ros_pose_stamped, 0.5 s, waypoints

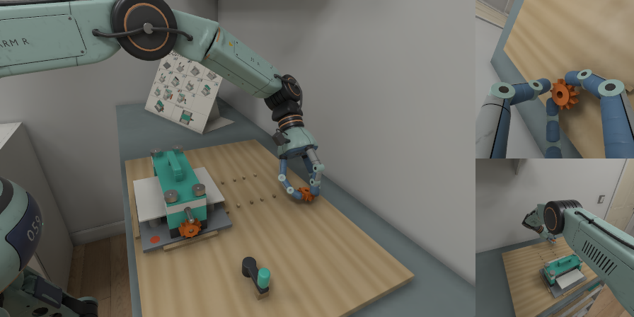R 656 -157 899, -8 -71 -70, -6 70 -71, 27, tips 0 -14 143, 24 10 146, -23 9 147. Base. Camera 308 -504 1237, 37 79 -49, 91 -41 3
pose: {position: {x: 0.6559, y: -0.1572, z: 0.8994}, orientation: {x: 0.012, y: -0.921, z: 0.386, w: 0.048}}
gripper: {position: 0.0273}
thumb: {thumb_x: 0.0000, thumb_y: -0.0145, thumb_z: 0.1434}
index: {index_x: 0.0240, index_y: 0.0096, index_z: 0.1462}
middle: {middle_x: -0.0230, middle_y: 0.0091, middle_z: 0.1465}
base: {forward: 0.0000, left: 0.0000, turn_left: 0.000}

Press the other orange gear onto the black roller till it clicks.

pose: {position: {x: 0.5702, y: -0.1783, z: 0.9100}, orientation: {x: 0.019, y: -0.964, z: 0.150, w: 0.219}}
gripper: {position: 0.0135}
thumb: {thumb_x: 0.0000, thumb_y: -0.0166, thumb_z: 0.1437}
index: {index_x: 0.0153, index_y: 0.0089, index_z: 0.1444}
middle: {middle_x: -0.0141, middle_y: 0.0085, middle_z: 0.1437}
base: {forward: 0.0002, left: 0.0000, turn_left: 0.000}
